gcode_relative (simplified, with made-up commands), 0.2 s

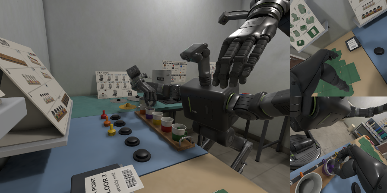R 376 -190 107, -4 8 -100, -33 94 8, 18, tips 15 30 124, 24 63 125, 6 63 125, -10 40 66, -21 39 59. L 516 300 304, 0 -1 -100, -100 0 0, 96, tips 15 12 123, 21 -106 124, 4 -106 125, -13 -107 122, -28 -104 102. Base. Camera 861 443 327, -56 -80 -21, -82 57 3

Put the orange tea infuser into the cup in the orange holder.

T1 G91 G1 X18.5 Y-4.2 Z3.5 A0.0 B0.0 C-0.5 S28.0
T1 M100 (thumb) 0.0 -1.0 0.0
T1 M100 (index) 0.0 1.0 0.0
T1 M100 (middle) 0.0 1.0 0.0
